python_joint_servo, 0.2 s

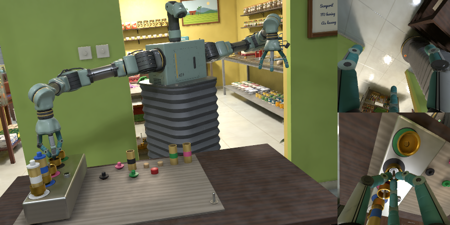R joints 106 115 -106 78 -130 106 58, 132 -746 151, 0 0 -100, 61 79 0, 10, tips 0 -13 146, 12 6 147, -11 6 147. L joints 115 87 -88 123 -131 144 -76, 304 438 338, 0 0 -100, 53 -85 0, 142, tips 0 82 147, 71 -41 147, -71 -41 147. Torso joints 421. Base. Camera 1388 -1049 561, -80 56 -23, 59 80 -10
right.servo_j([1.857, 2.002, -1.847, 1.363, -2.269, 1.856, 1.018])
right.gripper.move(0.010)
right.move_thumb(0.000, -0.013, 0.146)
right.move_index(0.012, 0.006, 0.147)
right.move_middle(-0.011, 0.006, 0.147)
left.servo_j([2.000, 1.515, -1.541, 2.148, -2.283, 2.515, -1.319])
left.gripper.move(0.142)
left.move_thumb(0.000, 0.082, 0.147)
left.move_index(0.071, -0.041, 0.147)
left.move_middle(-0.071, -0.041, 0.147)
torso.move(0.421)
base.move(0.000, 0.000, 0.000)

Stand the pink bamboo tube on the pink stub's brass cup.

right.servo_j([1.770, 2.000, -1.729, 1.422, -2.277, 1.928, 0.964])
right.gripper.move(0.041)
right.move_thumb(0.000, -0.031, 0.146)
right.move_index(0.028, 0.016, 0.147)
right.move_middle(-0.028, 0.016, 0.147)
